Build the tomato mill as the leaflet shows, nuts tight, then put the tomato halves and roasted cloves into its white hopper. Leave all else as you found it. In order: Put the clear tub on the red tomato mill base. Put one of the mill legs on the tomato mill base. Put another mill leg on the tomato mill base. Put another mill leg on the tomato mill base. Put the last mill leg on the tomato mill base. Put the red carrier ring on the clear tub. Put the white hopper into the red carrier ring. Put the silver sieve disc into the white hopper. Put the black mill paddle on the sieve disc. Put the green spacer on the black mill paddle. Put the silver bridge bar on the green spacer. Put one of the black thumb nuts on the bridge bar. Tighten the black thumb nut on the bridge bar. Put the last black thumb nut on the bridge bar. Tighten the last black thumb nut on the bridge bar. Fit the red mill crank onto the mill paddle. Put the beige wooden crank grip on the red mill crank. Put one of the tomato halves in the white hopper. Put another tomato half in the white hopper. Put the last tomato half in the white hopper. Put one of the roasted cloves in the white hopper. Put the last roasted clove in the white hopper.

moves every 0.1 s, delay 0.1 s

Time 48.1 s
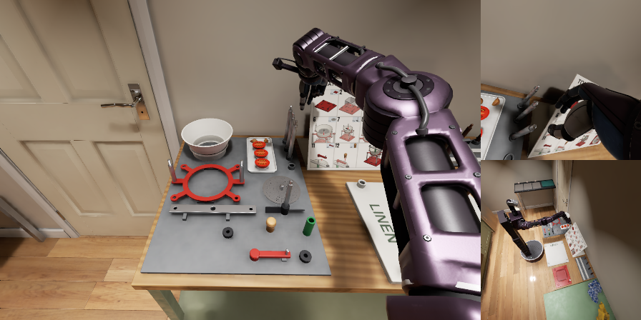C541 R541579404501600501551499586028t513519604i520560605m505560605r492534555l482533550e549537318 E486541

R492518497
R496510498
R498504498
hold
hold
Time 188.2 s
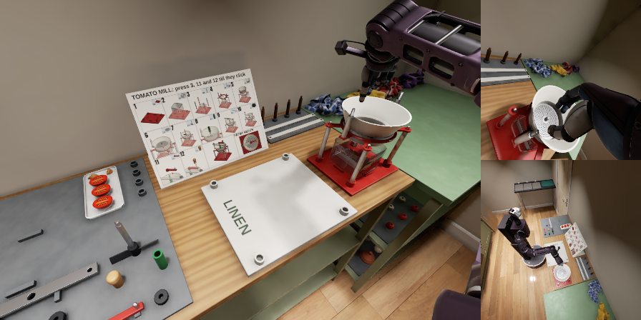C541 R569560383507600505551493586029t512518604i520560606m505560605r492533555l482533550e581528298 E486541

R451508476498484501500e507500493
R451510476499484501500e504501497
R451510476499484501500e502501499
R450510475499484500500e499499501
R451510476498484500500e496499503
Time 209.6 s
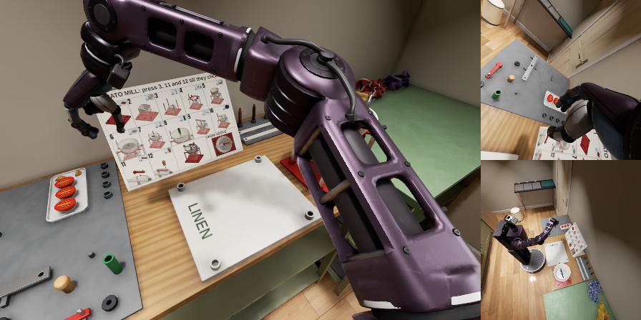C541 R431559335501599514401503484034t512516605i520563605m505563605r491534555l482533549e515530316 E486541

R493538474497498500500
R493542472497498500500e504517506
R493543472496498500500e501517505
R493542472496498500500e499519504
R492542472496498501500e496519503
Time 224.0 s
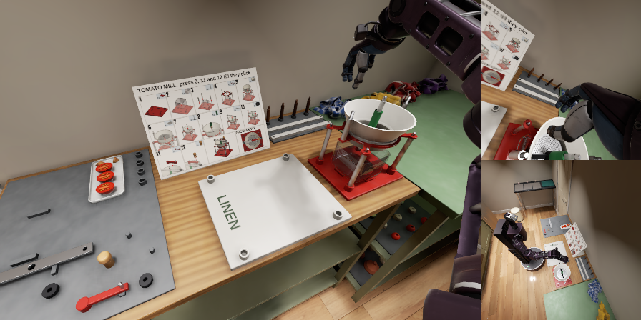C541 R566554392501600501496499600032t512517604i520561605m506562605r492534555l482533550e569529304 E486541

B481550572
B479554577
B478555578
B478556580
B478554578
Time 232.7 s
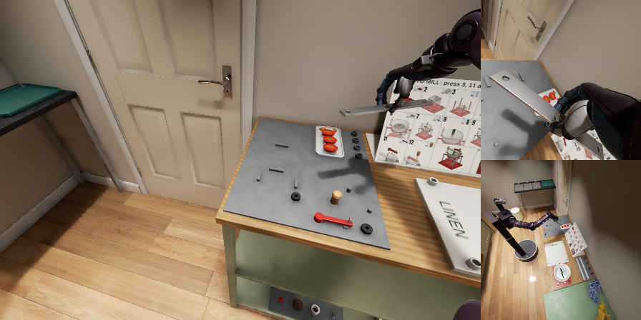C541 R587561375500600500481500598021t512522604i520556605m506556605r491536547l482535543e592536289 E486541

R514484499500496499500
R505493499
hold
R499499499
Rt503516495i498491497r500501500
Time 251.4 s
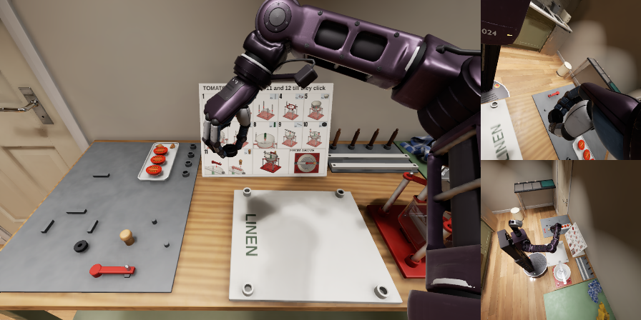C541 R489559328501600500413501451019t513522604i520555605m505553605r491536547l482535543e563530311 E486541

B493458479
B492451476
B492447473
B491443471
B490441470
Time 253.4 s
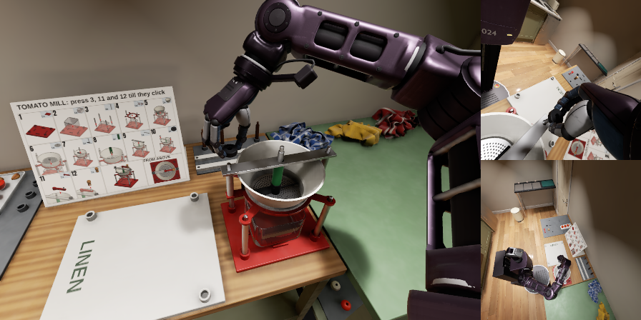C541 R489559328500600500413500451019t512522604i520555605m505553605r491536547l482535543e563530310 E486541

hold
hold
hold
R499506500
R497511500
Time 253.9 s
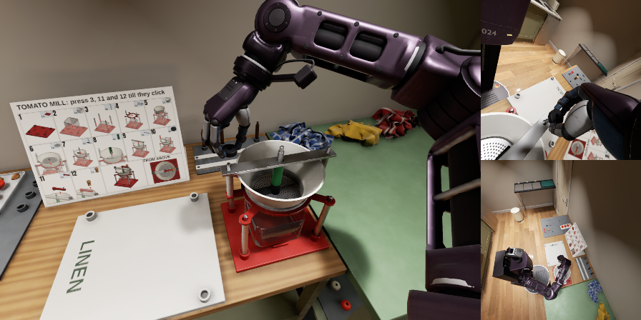C541 R489560328500600500413500451019t512522604i520555605m505553605r491536547l482535543e563530311 E486541

R497508500
R498503499
hold
hold
hold
R500505498
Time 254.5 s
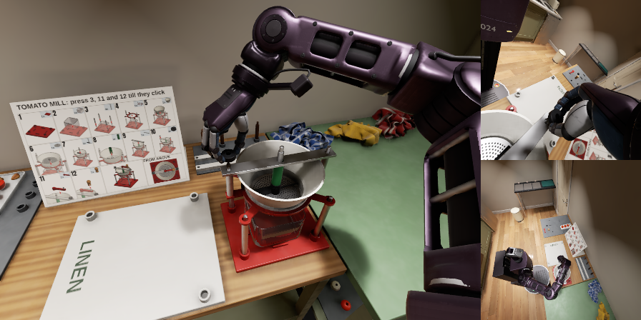C541 R488563328500600500413500451019t512522604i520555605m505553605r491536547l482535543e563531311 E486541

R500510497501499501500
R500512498
R499510498
R499507499t501519494i499490497m500491497
Rt501517495i499491497m500492497
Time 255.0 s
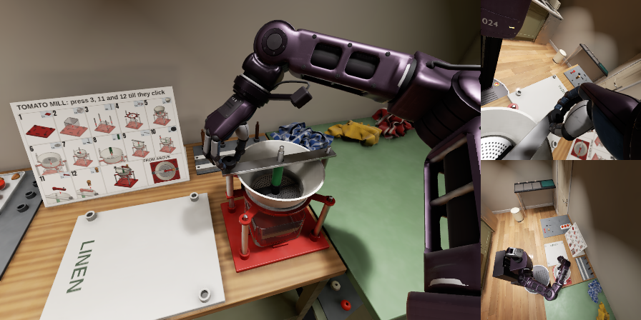C541 R488568328499600500413500450019t512522604i520555605m505554605r491536547l482535543e565534311 E486541

R500500499
Rt502520494i499489497m500490497
R500500499500504500500t502521493m500490496
R500501499500523499500t504533485i497482493m499484492r500500501e514492490
R500501499500543499500t506542476i496477490m499478488
R500500499500553500500t507542475
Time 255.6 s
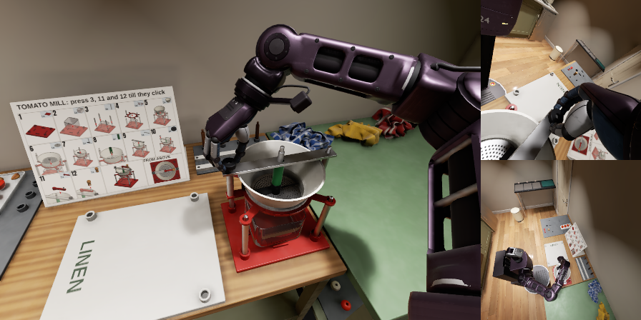C541 R488568328501600500404501471018t511523604i520554605m505553605r491536547l482535543e570531307 E486541

R500500499500555501500t507542475i497475489m500478489e516474477
R499500499500553500500r500500499
R499500499500553500500
R498500499500552500500
R498500498500553500500e473464492
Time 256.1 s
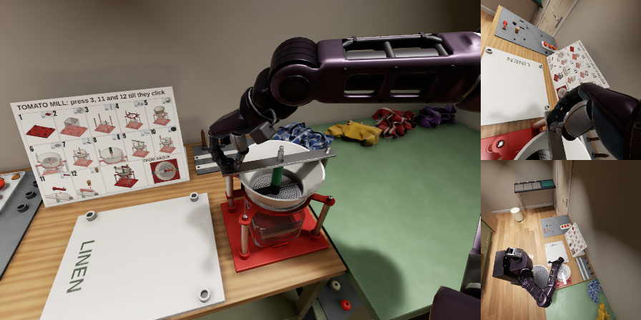C541 R488568328500600500417501555017t511524604i519555605m504553605r491536547l482535543e573519300 E486541

R498501499500556500500
R498501499501556499500e452466496
R498500499501557499500e443465492
R498501499500557499500e434463483
R498501500500558499500e430467478
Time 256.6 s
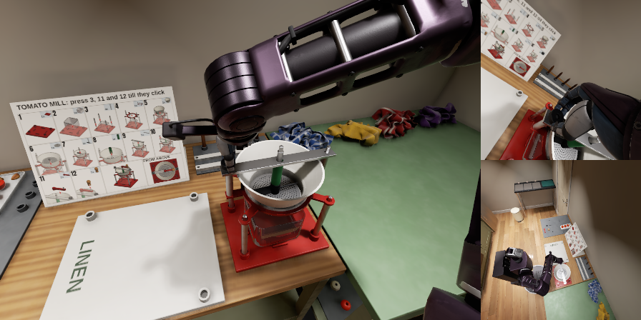C541 R488568328500600500502500600017t510524604i519554605m505553605r491536547l482535543e552501296 E486541

R499500500500558499500t510542475m499478488e434479480
R499500500501557499500e442493489
R499501500500557499500t511542476i497476490m499479489e442498486
R499501500500543500500t505522492i499488496m499489495e453499485
Rt499500500i499501500m499500500
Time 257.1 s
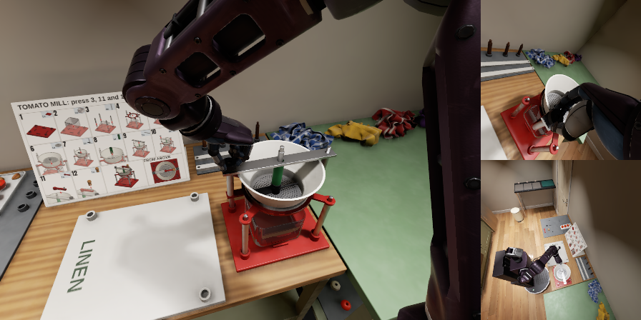C541 R489568328500600500591500541017t509523604i521553605m506553605r491536547l482535543e515491285 E486541

R500501501500490500500t500498500i497503500m499502500e506498499
R500501501500464500500t500496500i499505500m499504500
R499500499500448500500t502494500i499509500m500508500r500500501l500499502e546496506
R499499498500444500500t503495500i500506500m500508500r500499503l500499503e560505516
R500500499500444501500t503498500i500502500m500504500r500497504l501498504
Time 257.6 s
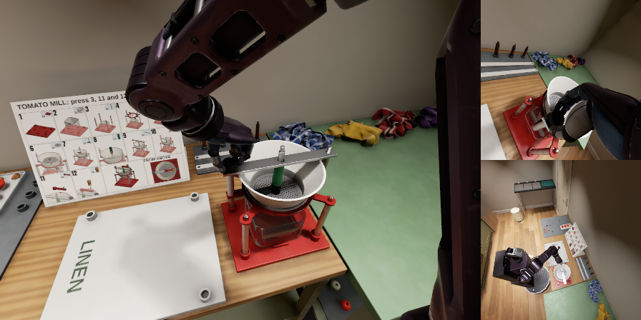C541 R489568328500600500563500578029t510517604i519561605m505559606r491536547l481535544e531491288 E486541

R500500500500443501500i501499500r500499505l500499502e565520515
R498499499500444500500t501502500l501498503e568534521
R499500499500444500500r500500503
R500500500500445500500m501500500l501499502
R499500500500446500500r500500502
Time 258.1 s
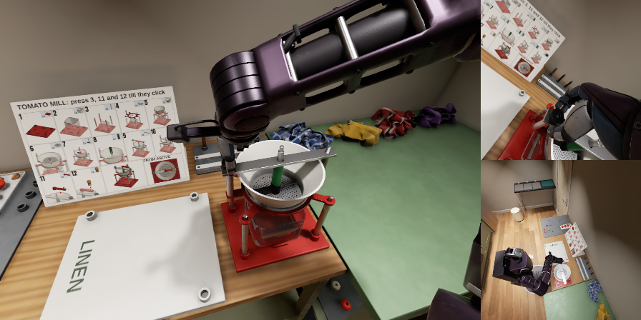C541 R489568328501600500465500594031t512517604i520561605m505561606r492534553l482532548e563506296 E486541

R498500499500447501500l500500501e536543511
R498500500500447501500e526554519
R500500501499447500500r500500501e513554523
R500501501499445500500l500501501
R499501500499444500500t500504501i500495500m500494500
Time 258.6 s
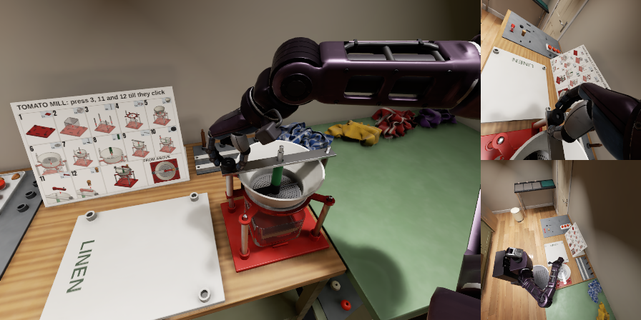C541 R489568328501600501403501522031t512518604i520561605m506561606r492534555l482532550e573530305 E486541

R498500498499444500500
R498499498499453500500t500504500i500499500m500494500
R498500499499474500500t500506500i500502500m500500499
R500500499500502500500t500506500e502497498
R500500498500531500500t500505499i500496500m500496499e520490486
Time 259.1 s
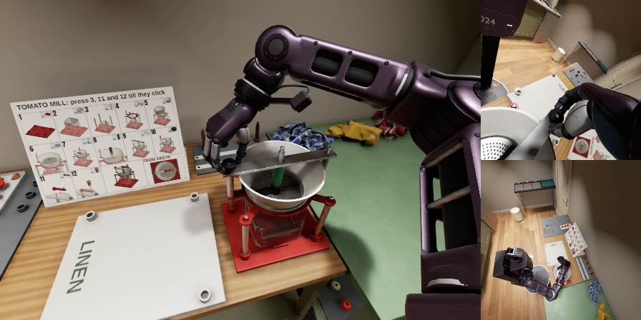C541 R489568328500600500413500451023t512522605i520559606m506557606r492534556l482533550e565537312 E486541

R500499497500550500500t502516495i499489498m499489497r500500498l501500498
R499499497500556500500t504525489i498484495m499483494
R499499498501556500500t506533483i497482493m499480491r500500497e513473480
R499499498501556500500t507536480i497480493m499480490l501500498
R498499498500555501500t508541475i497478491m498478488r500500498
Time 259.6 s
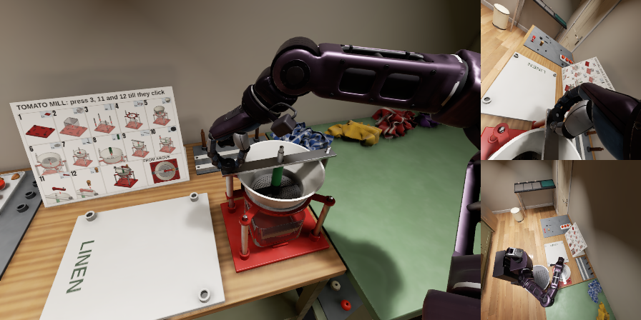C541 R489569328501600500408501539018t511525604i520557605m506555605r492534553l482533548e574525302 E486541

R498498498500555501500t508540475r500500498l500500498e479468494
R498499499501557500500r500500498l500500498
R497499499501557500500r500500498l500500498e453455493
R497499499501558500500e440446484
R497499500501558499500t509540475r500500498l500500498e429445473
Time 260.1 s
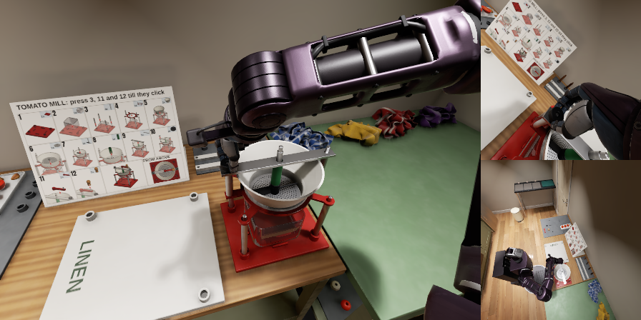C541 R488569328499600499485501599017t511526604i520556605m507554605r492534550l482533546e554503298 E486541

R498499501501557499500e429460473
R499498501501557499500e434476478
R499498502501558500500t510540475r500501499l500501499e442490488
R499499502501558500500e443497489
R499499502501548499500t507527488i498487496m498487494e448498485
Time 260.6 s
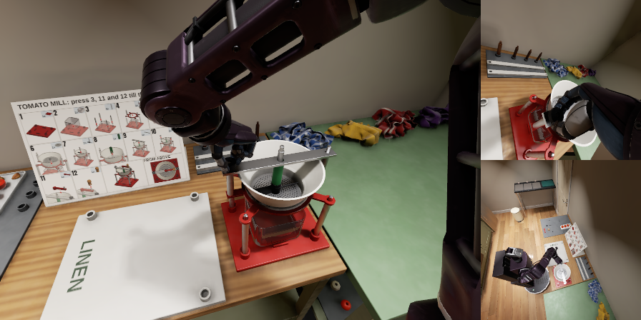C541 R489568328499600499578501562016t510525604i520556605m507554605r492534548l482534544e522492288 E486541

R499498502501526499500t501505499i500498500m500498500r500499500l500499500
R500499502501500500500t500499500i500502500m500502500
R501499502500471500500t501497500i500504500m501504500
R500499501500452500500t502493500i500508500m501507500r500500501l500500501e541495502
R500499499500445500500t503494500i500506500m500507500r500500503l500500503e557503514
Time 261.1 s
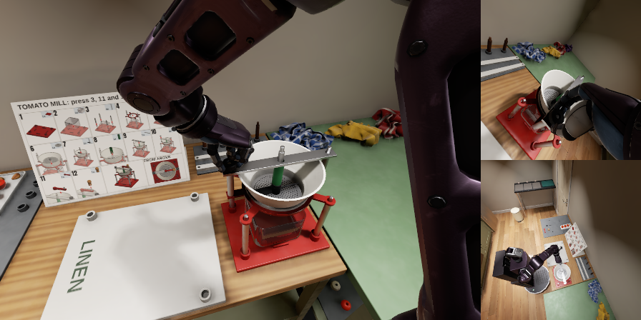C541 R489568328500600500581500558024t510520604i520558605m507557605r492533548l482533544e523490285 E486541

R500500499500443500500t503495500i500501500m499504500
R500500500500444501500t502499500m498500500r500501504l501500504e563516514
R498500499500444501500t501501500r500501503e569531521
R499500499500444500500r500501503l501500503e568541521
R500500500500446500500r500500502
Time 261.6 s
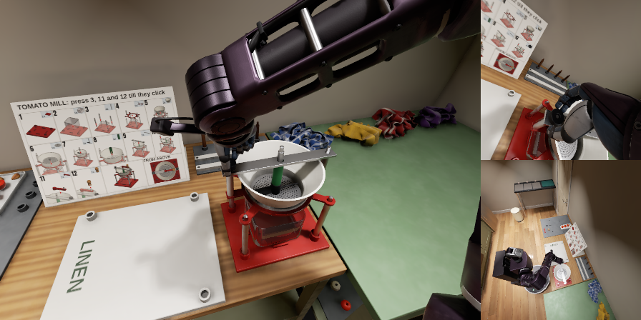C541 R489568328500600500501500600032t513516604i520561605m505561605r492534553l482533548e550497293 E486541

R499500499500446500500
R498500499500447501500r500500501l500500501
R498500500499446501500e529550516
R499500501499446500500e518556522
R500501501499446500500
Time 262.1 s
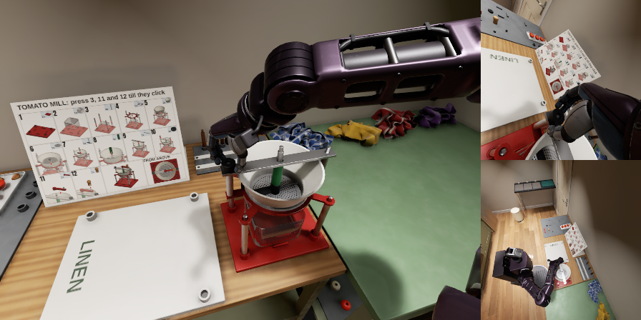C541 R488568328501600501411500546031t513517604i520561605m505561605r492534555l482533550e574525302 E486541

R499501500499445500500t500504500i499495500m500495500
R498500498499443500500
R498499498499448501500t500504500i499500500m500495500
R499500499499467501500t500504500i500502500m500500499
R499500499500488500500t500504500m500501500
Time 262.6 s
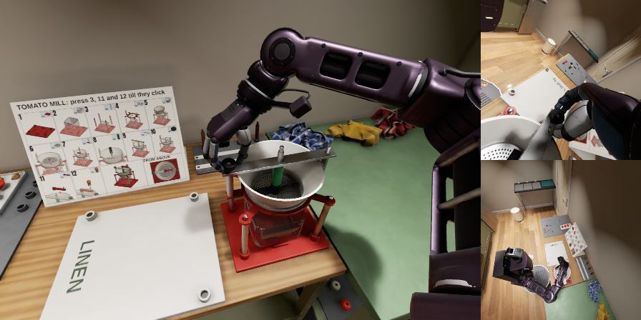C541 R489568328500600500408500460024t513520604i520558605m505557606r492534555l482533550e567536311 E486541

hold
Rt499500500i500499500m500499500
Rt501514496i499492498m500492497r500500499l500500499
Rt502521492i499488497m500489495r500500497l500500498
Rm500490496
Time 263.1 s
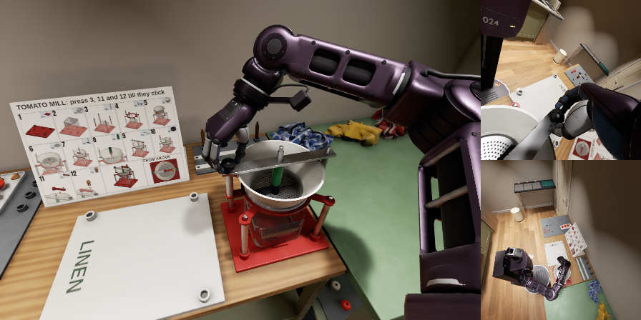C541 R488568328500600500413500450021t512524604i520558605m505557605r492534555l482533550e564537312 E486541

Rt503524490i499489497m499489496l501500498
Rt504528488i498487496m499487495r500500498l501500498
R498498497t505529486i498486495m499486494r500500498
Rt505530486i498484495m500485494r500500498l500500498
Rm500485494r499500498l500500498
Rt505532484i498483494m500484493r499500498
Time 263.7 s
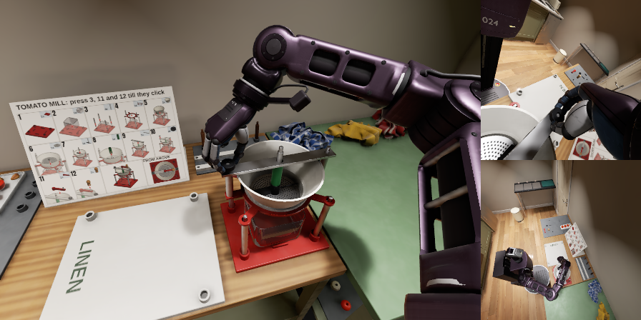C541 R488568328500600500413500451018t512525604i520556605m505555605r492534550l483533545e564536312 E486541

Rt505533484r500500498l500500498
R499499498500514500500r500501498e510494493
R499499498500537500500i497484495l500501499
R500499498501552500500
R500499498500556500500t506535482i497483494m499484493r500501499l500501499e521478478
R499499499500555500500t507538478i498480492m499482491l500501499
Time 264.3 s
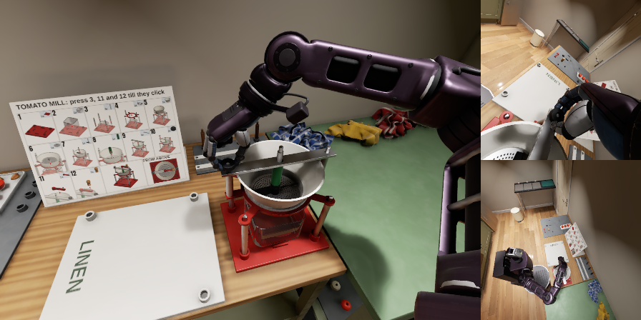C541 R488568328500600500400500504018t512525604i519557605m505555605r492535548l482534544e573530305 E486541

R498499499500555500500t508541475i498478491m499480490
R498499499501555500500
R498499499501556500500e476466495
R498499499500557500500t510541474
R498499499500557499500e451453491
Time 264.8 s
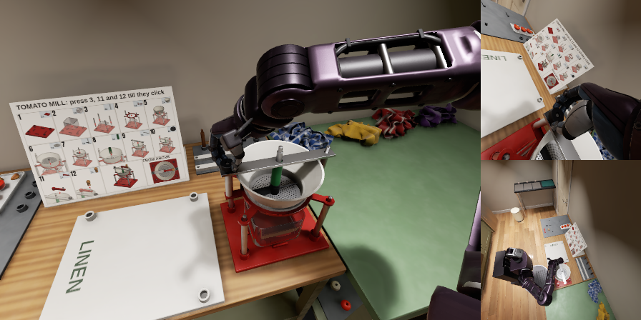C541 R488568327500600499451500587016t509525604i524554604m508555605r492536547l482535543e565513301 E486541

R498499499501556499500t513541474m496479489e438445481
R498499499501557499500e431450475
R499499500500557499500e430464475
R499498502500558499500t514540475i493479491m502483492e433477478
R499498503501558499500i492477489m504488494e440492488
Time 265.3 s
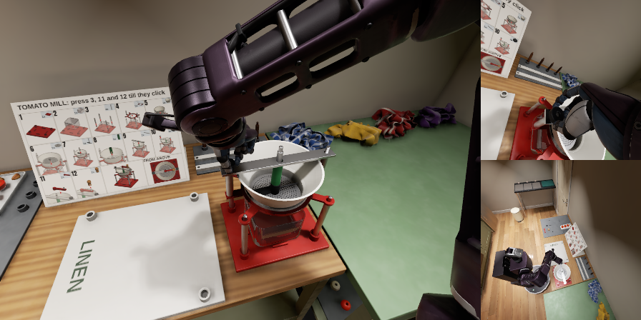C541 R488568327499600499549501587012t509528603i525556605m501549603r492536547l482535543e532492290 E486541

R499499502500557498500e442498488
R500500502500545499500t505522491i496486496m502494497e451500486
R499500503500522499500t497500500i498500500m497499499
R500500503500493499500t497498500i499502500m496501499
R501500502499466500500t498496500i500503500m498503500
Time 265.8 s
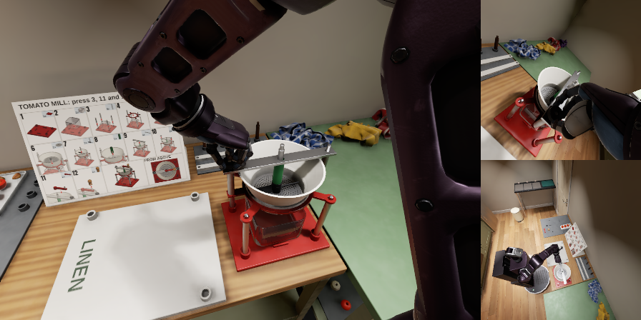C541 R489568328500600500594500535015t510526604i524557605m501549603r492536547l482535543e516491285 E486541

R501500501499449500500t501492500i499507500m499509501r500500501l500500501e545496506
R500500500500444500500t503492500i497505500m501511501r500498503l501498502e560505517
R499500501500443500500t503494500i497501500m504512501r500499505l500498504
R499500500500443500500t502498500i497498500m503504501r500499503l500499503e564519516
R498499498500443500500t501501501m503500501r500500502l500500502e569534522
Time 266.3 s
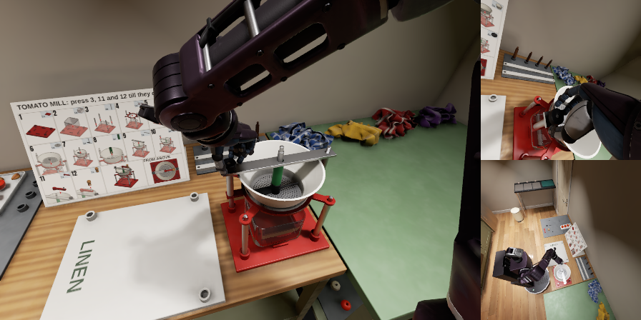C541 R489568328500600500538500592032t511517604i522563605m501561604r492534550l482533545e537492289 E486541

R499500499500444500500m502498501r500500502l500500501
R500500500500445500500l500500501
R500500500500446500500l500500501
R498500499500445500500r500500502l500500501e538544511
R498500500500446501500l501500501e528554519
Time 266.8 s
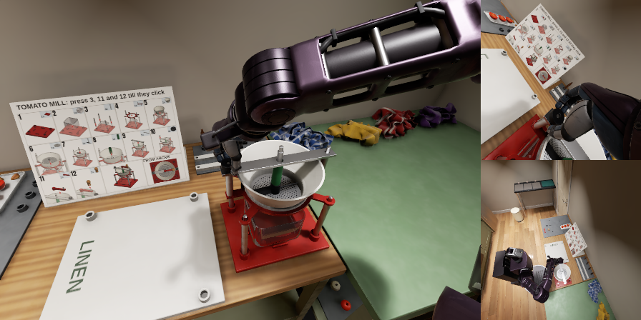C541 R488568327501600500433500575030t512518605i520561605m505561605r492534553l482533548e570514298 E486541

R499500501499446500500l501500501e515555523
R500501501499445500500r500500501l500500501
R499501500499444500500t500506500i500496501m500495500l500500502
R498500499499443500500
R498500498499451500500t500506500i500495500m500494500
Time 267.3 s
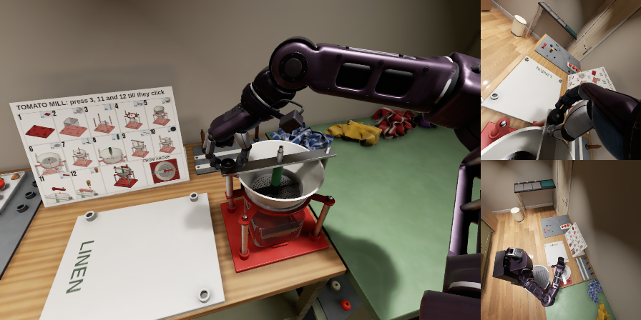C541 R488568328500600501401501484026t512520605i520559606m505559606r492534555l482533550e569535309 E486541

R498500498499472500500t500505500i500498500m500500499e484505510
R499500499500500500500t501514496i499492498m500494498l500500499
R500500498500528499500t502531486i498484494m500486493r500500498l500500498
R499500498500548500500t504540478i497478491m499480491l501500498
R499499499500556500500t505539478m499480490r500500498l501500498e525479477
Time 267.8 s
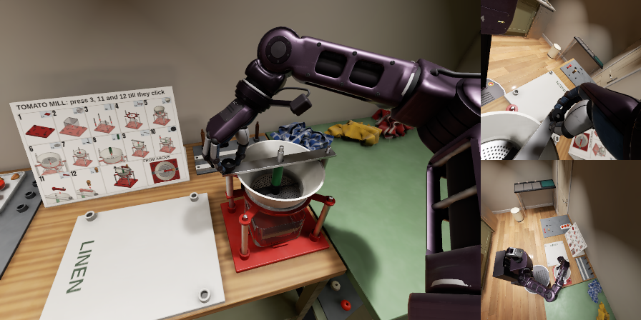C541 R489568328501600500403501477018t513524604i521555605m505557605r492534554l482533549e571534308 E486541

R499499499500556500500t506541475i496478491m499478489r500500498l501500498
R498499499500555500500i496478490r500500498
R498499499500554501500r500500498l500500498
R498499499500556500500r500500498l500500498e480466494
R499499500500556500500
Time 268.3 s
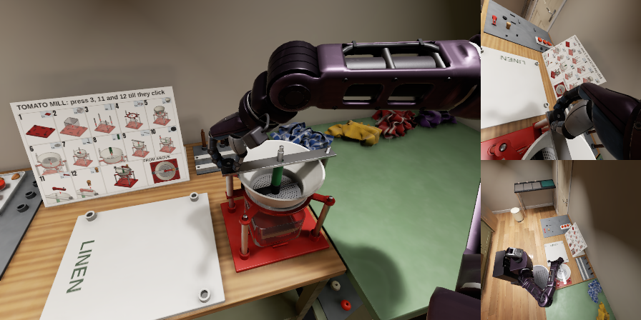C541 R488568327500600499429501570017t509525604i521553605m510557605r492534551l483533546e570518301 E486541

R499499500501557500500t512540474i496480491m494476488r500500498l500500498e455457494
R499499500500557500500e441445482
R500499500500558500500t514541474i495482492m495475487r500500498l500501498e432446473
R500499500501558500500e431461475
R501499501501558499500e434476479
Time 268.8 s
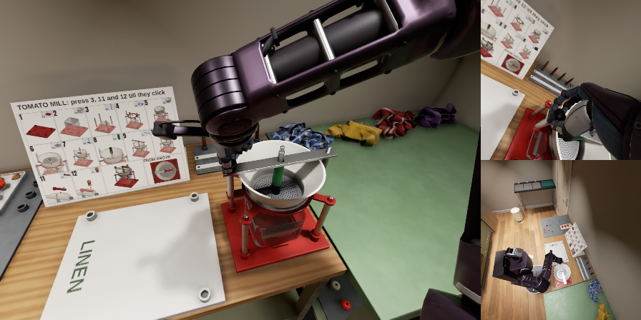C541 R488568328500600500525500597013t514527603i525549603m503557605r492534549l482533544e540494292 E486541

R501499501500556500500t505538476r499501499l500501499e442490488
R501500500500557500500i493483492m502478488e445497489
R501500499500550500500t500527487i494488495m502485493r500501500e448499486
R500499499500528500500t498507498i498498499m501497499r501499500
R501499499500502500500t498498500i500502500m500502500l500499501
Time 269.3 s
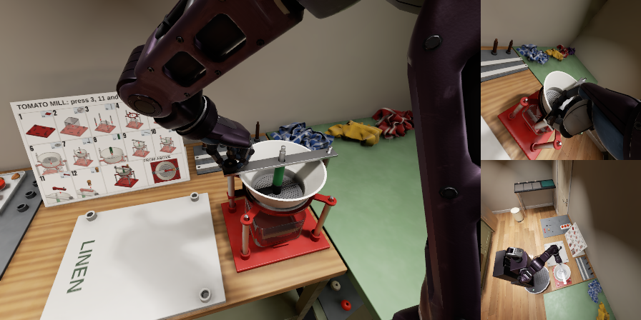C541 R489568328500600500592500540012t520528603i524550604m502554604r492535548l482535543e517491286 E486541

R501500499499473500500t499496500i502502500m500504500
R501500498499453500500t499493500i501506500m500507500r500500501e539494502
R500499497499444501500t495492500i499508501m501509500r499500503l500500502e558502513
R500499498500442501500t492492501m502504500r499500506l500499502
R500500499500443501500t494496501i497504501m503499500l501499505e563515514
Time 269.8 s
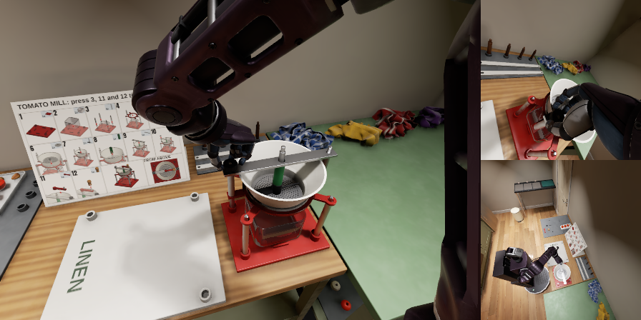C541 R489568328500600499553500585029t517519604i524558604m502563605r492534549l482534544e535491289 E486541

R498500498500443500500t497500500i497502500r500500503e569529521
R498500499500443501500t499502500i497501500r500500502e569540522
R499500500500444501500
R499500500500445500500l500500501
R498500499500446500500r500500501l500500501
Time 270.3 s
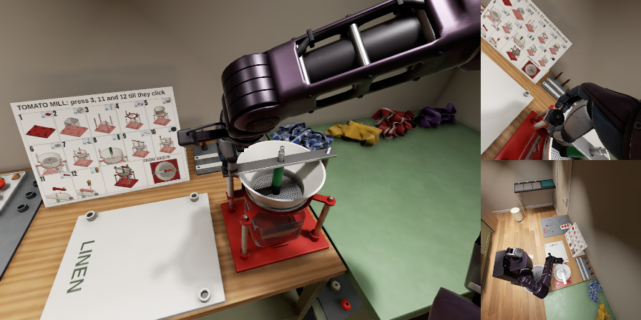C541 R488568327501600500455501589030t513518604i520561605m505561605r492533554l482533549e565509296 E486541

R498499499500446501500l500500501e531550515
R499499500500446501500e520558522
R500501501499445501500
R499501500499444500500t500504500i500496500m500496500
R498500499499444500500
